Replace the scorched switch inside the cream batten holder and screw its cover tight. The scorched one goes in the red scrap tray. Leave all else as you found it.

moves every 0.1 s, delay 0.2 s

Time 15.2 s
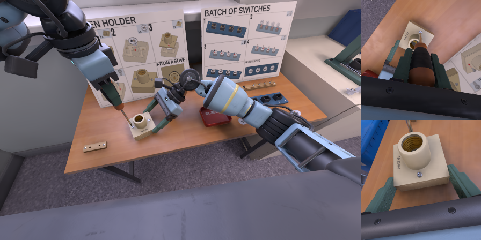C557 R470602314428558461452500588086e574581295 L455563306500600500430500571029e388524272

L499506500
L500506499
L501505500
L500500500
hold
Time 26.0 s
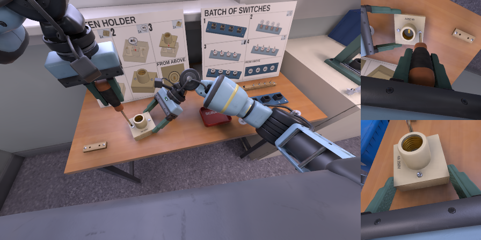C557 R470602314428558461452500588086e574581295 L454563306500600500401500483029e387524271

L501500500501558500500e501506502
L501500501501554500500
L500500500500534501500
L500500500500512500500
L500499500500502500500
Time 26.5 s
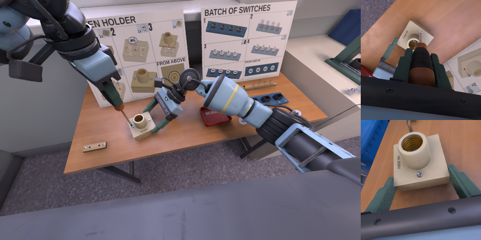C557 R470601314428558461452500588086e574581295 L455563306500600500426500568029e388527272

hold
L500500500
L500504501
L500508501500496500500
L499506500500476500500
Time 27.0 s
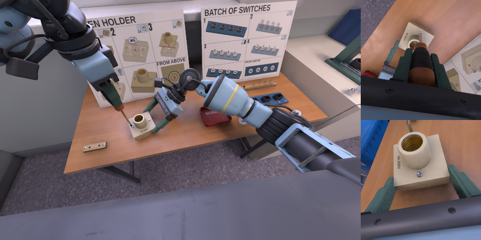C557 R470601314428558461452500588086e574581295 L455563306500600500430500571029e388528273

L499503499500454500500e497495497
L499503499500444500500
L499503499499442500500
L499503499499441500500e499493498
L500503499500441500500
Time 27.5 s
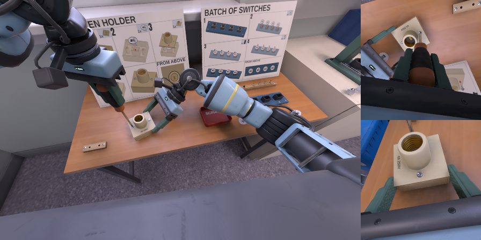C557 R470601314428558461452500588086e574581295 L454565306500600500400500501029e387526272

L500503499500441500500
L500503499499442500500
L500503499499442500500e500493498
L500503499500441500500
L501503499500441500500
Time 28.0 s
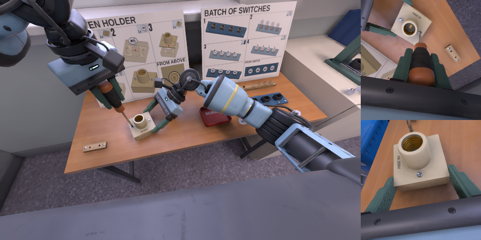C557 R470602314428558461452500588086e574581295 L454565306500600500443500418029e387524271

L501503500500441500500e500492498
L501504500500441500500
L501504500500441500500
L501504500500442500500e501492498
L501504501500442500500e502490498
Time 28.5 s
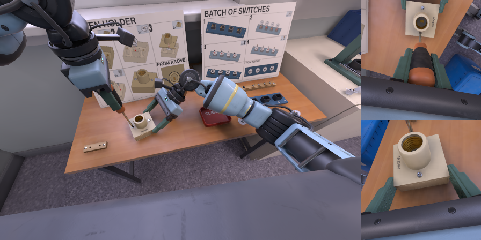C557 R470602315428558461452500588086e574581295 L455565306500600500557500418029e387519270

L501504501499441500500e501492498
L501504501499441500500
L500504501500442500500
L500504501500442500500
L500504501500441500500e502491498
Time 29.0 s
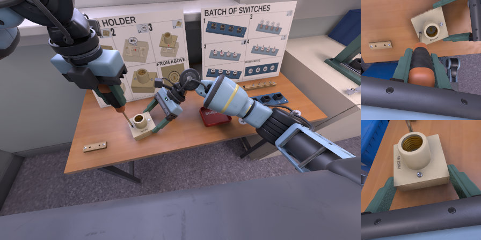C557 R470602314428558461452500588086e574581295 L455565306500600500599500512029e388514269

L500503501499445501500e503489498
L500499501499466500500
L500495500500491500500
L500495499500521500500
L500497499500546500500
